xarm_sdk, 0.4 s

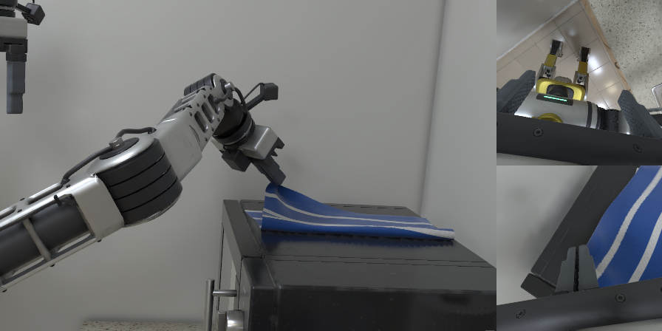R 662 -285 334, 76 -11 -64, -14 -99 0, 2. L 276 -41 443, 0 0 -100, 0 -100 0, 110. Camera -240 -927 536, 78 61 -17, 62 -78 7
right.set_servo_cartesian([661.7, -284.5, 333.8, 179.9, -50.4, -8.3])
right.set_gripper_position(17)
left.set_servo_cartesian([276.0, -40.6, 443.0, 179.9, 0.0, 0.0])
left.set_gripper_position(850)

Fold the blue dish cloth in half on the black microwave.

right.set_servo_cartesian([640.2, -287.8, 341.7, 180.2, -50.1, -8.0])
right.set_gripper_position(41)
left.set_servo_cartesian([276.3, -41.7, 442.8, 179.9, 0.0, 0.1])
